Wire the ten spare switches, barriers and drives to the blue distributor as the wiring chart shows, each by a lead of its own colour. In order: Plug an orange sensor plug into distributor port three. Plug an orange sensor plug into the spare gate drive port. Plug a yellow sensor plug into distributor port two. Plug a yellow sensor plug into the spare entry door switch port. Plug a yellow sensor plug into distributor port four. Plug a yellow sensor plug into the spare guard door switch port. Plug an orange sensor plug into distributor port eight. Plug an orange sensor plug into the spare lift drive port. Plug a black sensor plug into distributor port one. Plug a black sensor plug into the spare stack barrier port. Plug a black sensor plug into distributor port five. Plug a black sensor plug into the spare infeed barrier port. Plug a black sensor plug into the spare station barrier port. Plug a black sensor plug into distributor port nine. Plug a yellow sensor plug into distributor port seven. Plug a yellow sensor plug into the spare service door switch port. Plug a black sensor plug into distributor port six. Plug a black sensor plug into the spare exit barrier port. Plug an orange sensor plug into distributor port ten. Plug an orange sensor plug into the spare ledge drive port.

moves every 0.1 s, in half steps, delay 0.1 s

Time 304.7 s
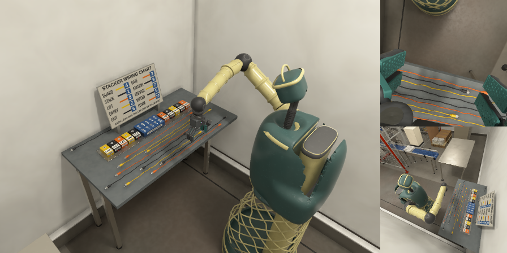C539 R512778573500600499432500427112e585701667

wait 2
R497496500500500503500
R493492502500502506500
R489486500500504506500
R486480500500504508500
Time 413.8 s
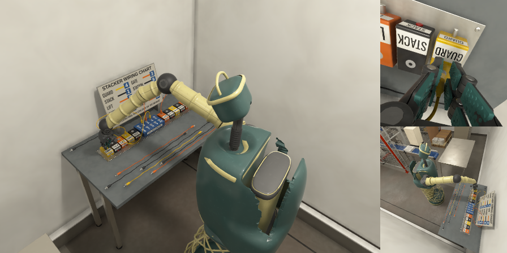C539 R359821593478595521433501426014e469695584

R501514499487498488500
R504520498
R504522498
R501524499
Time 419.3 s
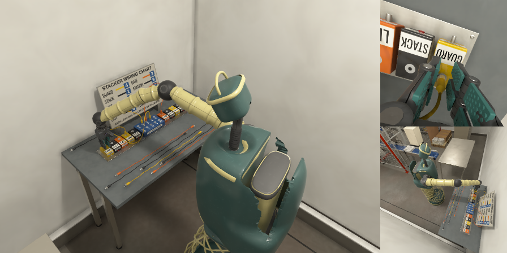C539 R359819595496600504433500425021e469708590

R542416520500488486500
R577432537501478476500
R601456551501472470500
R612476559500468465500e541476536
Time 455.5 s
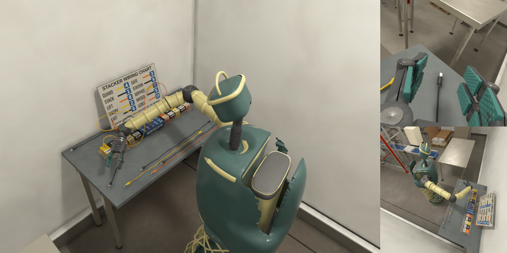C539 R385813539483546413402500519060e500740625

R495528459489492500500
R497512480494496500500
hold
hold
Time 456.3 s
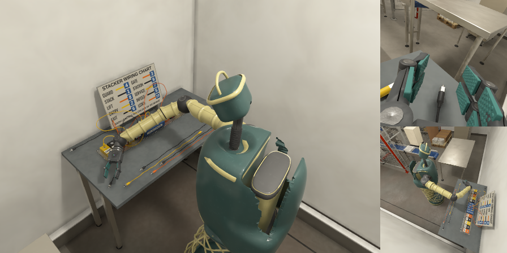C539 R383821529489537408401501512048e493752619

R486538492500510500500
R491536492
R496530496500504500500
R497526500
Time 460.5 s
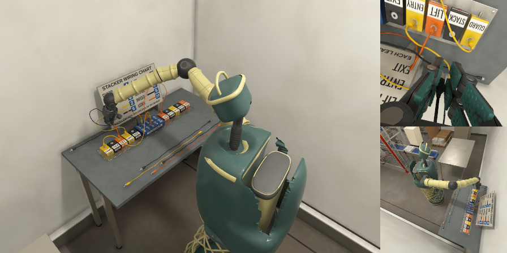C539 R369785608473593526432500426014e494685608

R507594490e477542501
R505568494e483532500
R506546497e489522500
R501520499e494510500
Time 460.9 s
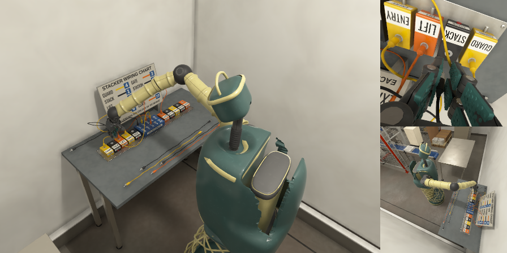C539 R370806606473593526433501426014e489694608

hold
hold
hold
hold
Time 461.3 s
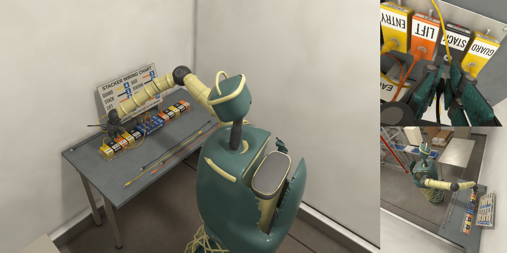C539 R370809606473593525433500426014e489695608

R496522496
R490542493
R491548495
R497538497e487526499
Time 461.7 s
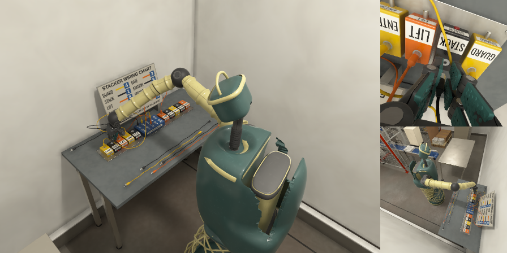C539 R369815605473593525433500426014e486698607

R501528499
R500516500
R500512500499500499500
R501508499496500496500
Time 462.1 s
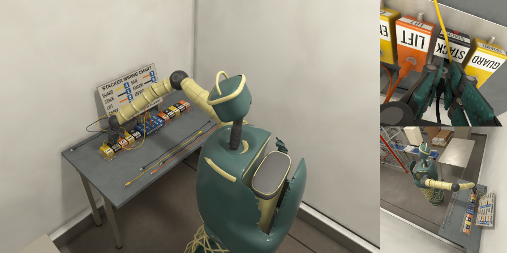C539 R369821605473593525433500426014e484702607

R503504497493500490500
R504504496488500486500
R504504496485500483500
R504506496484500482500
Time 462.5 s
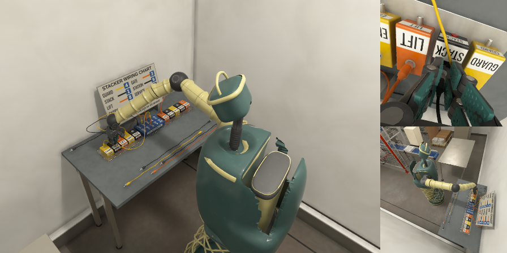C539 R369821605479596520433501426014e484705607

R506510497487500488500
R504514498494500495500
R503516500
R501518501
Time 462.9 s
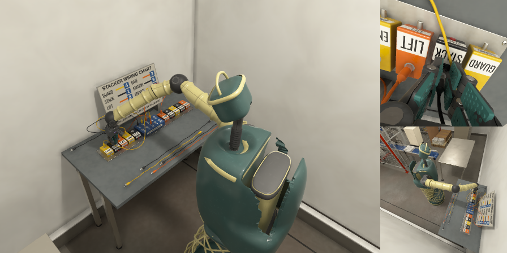C539 R369821605485598514433500426013e484709608

R500522503e497520503
R502526504e499522504
hold
hold
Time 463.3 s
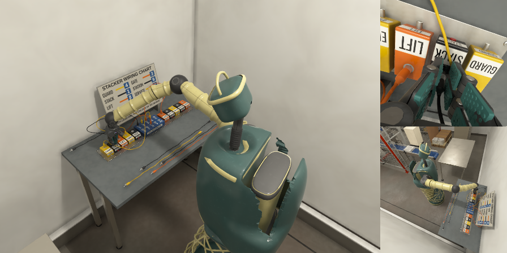C539 R369822605484598514433500426014e484710609

hold
hold
R503508500
R503502500498500496510
R503500500500500497507
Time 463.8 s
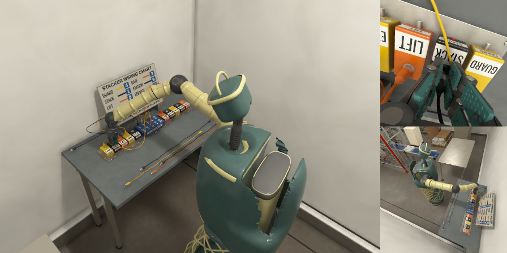C539 R369822605485598513433500426013e484710609

hold
hold
R500498500
R501482499
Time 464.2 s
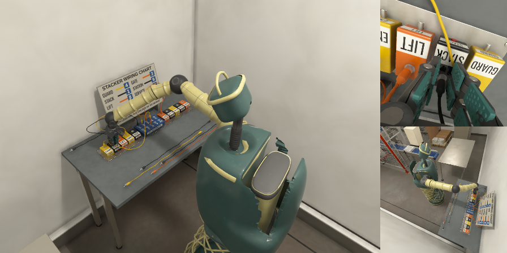C539 R370822605486598513433500426021e484710609

R503460497
R507432493499502499500e517464505
R512414487494506497539e530458512
R532418475477514495500
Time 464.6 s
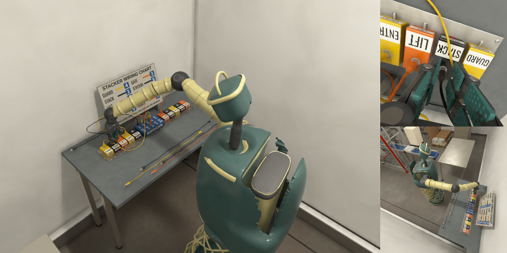C539 R371811604486598513432500427021e486705609

R551432460463524493500
R562454454454530490500
R561472450449532490500e562520553
R559482452449532490500e564536558
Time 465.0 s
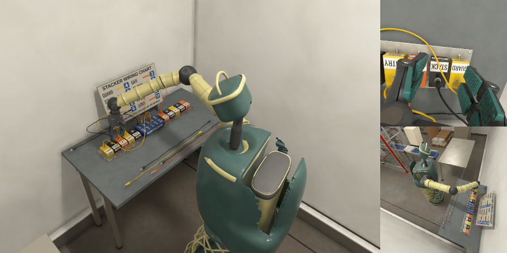C539 R382798596491599487420486442060e497699616

R561484453449530490500e568538556
R562484452449532490500e571538553
R562486449449532490500e572546552
R561490450449534490500
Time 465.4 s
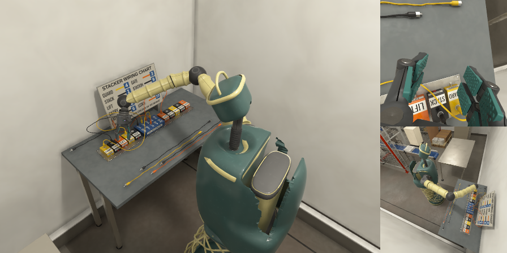C539 R395794585491588454408475471060e511706628

R559500452450536492500
R560512454452536493500
R560520454455538493500e588562541
R558534453457542493500e593570538
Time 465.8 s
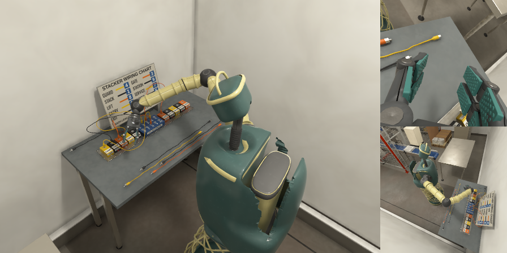C539 R408795575480569430403477505060e528715639

R557548454460546495500
R558562456463548495500
R555570459466548495500
R548570463472544495500
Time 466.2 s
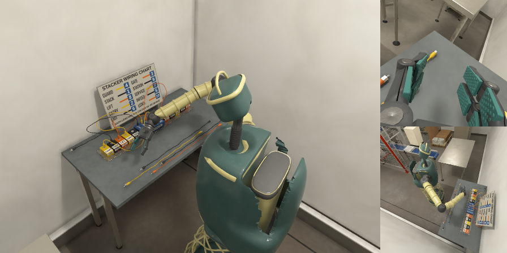C539 R420806566457549424411488543060e547730646

R543560469476538496500
R532544478481528496500
R522530485487520499500
R510516490
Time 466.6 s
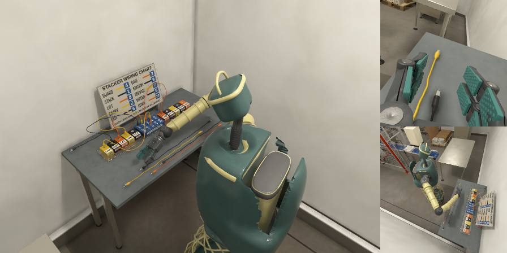C539 R428817560440539430424500565060e561744647

hold
R499500499499500499500
hold
R500502500500500500462
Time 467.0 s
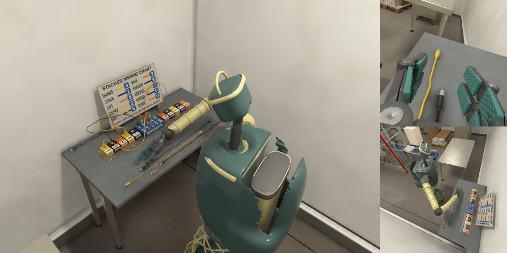C539 R429819560438538431426501567060e563748647

R499510501
R494522503
R492534506
R490542510e494538495
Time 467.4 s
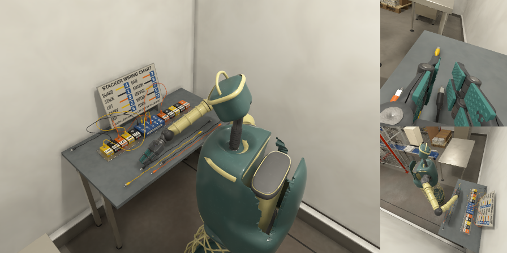C539 R428822560438538431426501567021e562749647

R493538507e498534496
R497532503e498528496
R499526499
R499520499
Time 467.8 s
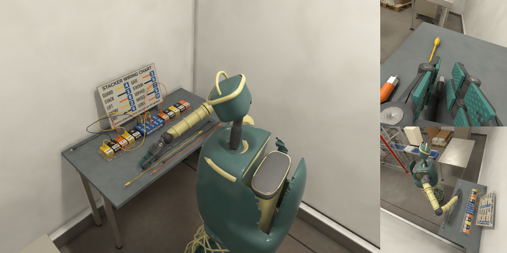C539 R427830562438538431426501567022e562756646

R500512500
hold
hold
R501502499500500500478
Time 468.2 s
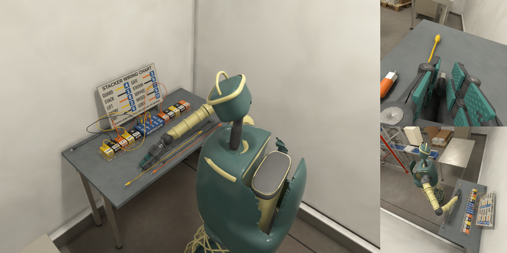C539 R427832562438538431426501567022e561759646

hold
hold
hold
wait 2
R506486505
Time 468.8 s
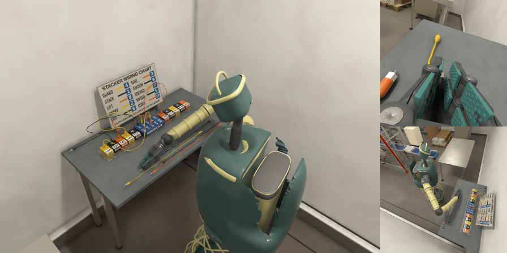C539 R427832562438537431426501567014e562759646

R513466515
R522442529501498499500
R527428542507496498500e540432510
R521434553516490498500e533424509
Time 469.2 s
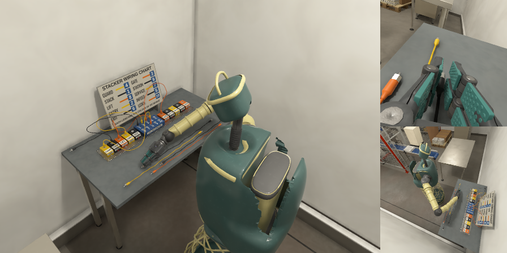C539 R430825566438538431426501567014e566753647

R513450565523486497500e511418505
R508458571527484495500
R505462582535478495500
R504466592542474493500e484416496
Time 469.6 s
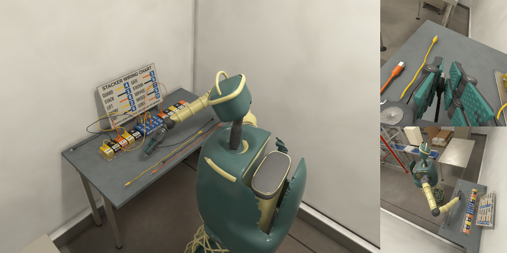C539 R433813579444549433420492560014e571736648

R501464600548472493500
R500462608551472493500
R500460610554470493500e476422488
R500460610554470493500e474430487
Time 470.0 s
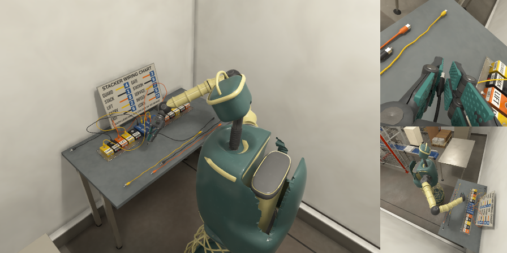C539 R434806600459571443410478538014e568718647

R502460612552470491500e476434485
R500460613552470491500e474436484
R500460613554470493500e477442484
R502458612554470493500e480446484
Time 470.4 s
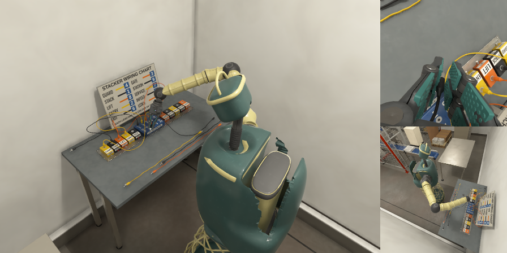C539 R435797625473590467404473507014e564705644

R502458612554470493500e480450484
R499458612554470493500e483454484
R500470610552468494500e485464486
R500486610549466494500e488480492
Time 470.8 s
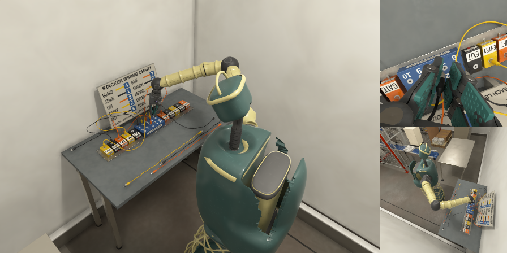C539 R435789650480598499405480476014e560695641

R502520606542460496500
R503558596534454499500
R501578581524456501500
R502578562517462500500e498548514
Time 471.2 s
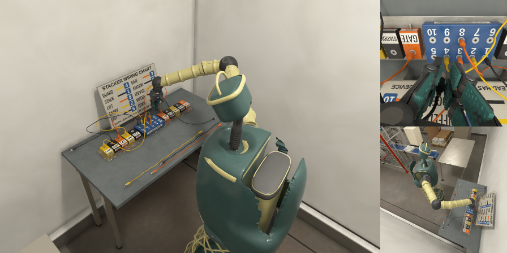C539 R435793673478595522417494445014e558696641

R501564542511472500500e498542511
R501544525508480500500e499528507
R500522511506488500500
R502508504
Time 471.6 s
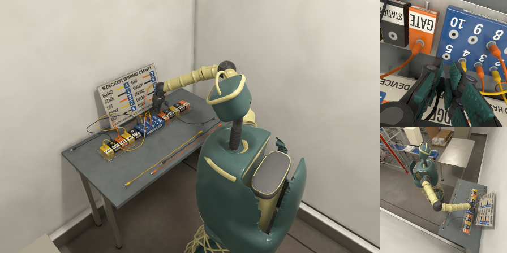C539 R435807683473593525431500427014e557704643

hold
hold
R489522495
R483544492
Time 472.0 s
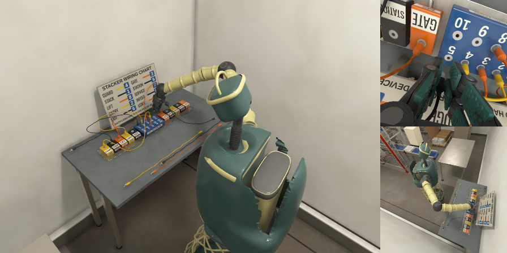C539 R435808684473593526433501426014e557705643

R487548493500500500500
R496538496
R501524499e497516503
R501516499
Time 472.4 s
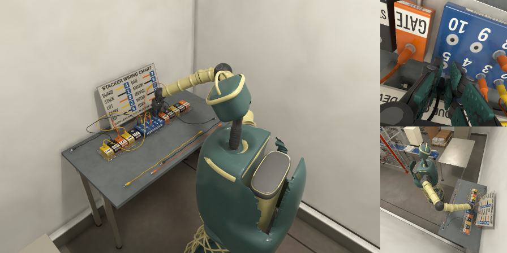C539 R433818683473593526433501426014e552708643

R500512497499500499500
R500506497497500497500
R501506499491500492500
R501504499487500485500
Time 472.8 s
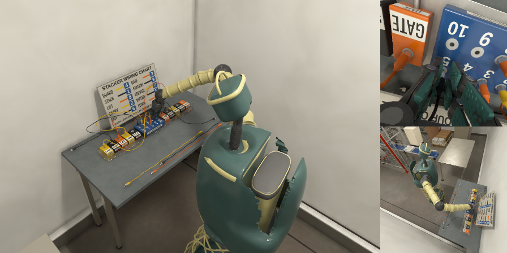C539 R433820683473593525432501426014e551710644

R501504496484500482500
R503504494484500482500
R505508494490500488500
R503512497494500495500
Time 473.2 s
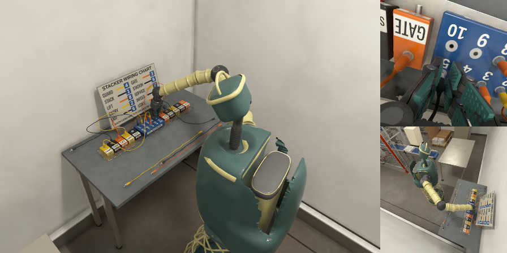C539 R433820683484597516433501426014e546711643

R501514499
R500516500
R500520500
R500524500
